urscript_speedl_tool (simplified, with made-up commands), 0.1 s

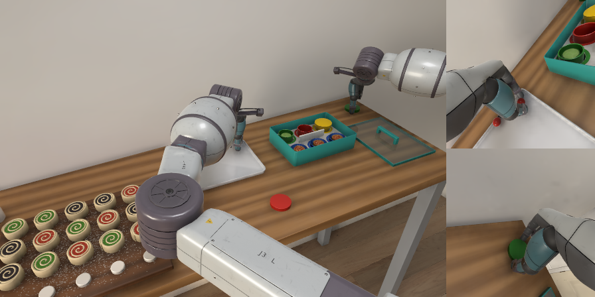R 494 656 1195, 0 100 0, 38 0 93, 35, tips 21 20 153, 21 96 155, 9 54 86. L 23 651 953, 1 100 0, -12 0 -99, 7, tips 21 -37 153, 24 -75 155, 8 -54 91. Camera 676, -3 58 82, 100 5 0

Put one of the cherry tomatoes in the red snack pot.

right: speedl(in_tool([0.000, 0.000, 0.000, 0.00, 0.00, 0.00]), a=5)
right: rq_move(213)
right: set_thumb([0.000, 0.000, 0.000])
right: set_index([0.000, 0.000, 0.000])
right: set_middle([0.000, 0.000, 0.000])
left: speedl(in_tool([0.000, 0.000, 0.000, 0.00, 0.00, 0.00]), a=5)
left: rq_move(255)
left: set_thumb([0.000, 0.000, 0.000])
left: set_index([0.000, 0.000, 0.000])
left: set_middle([0.000, 0.000, -0.017])
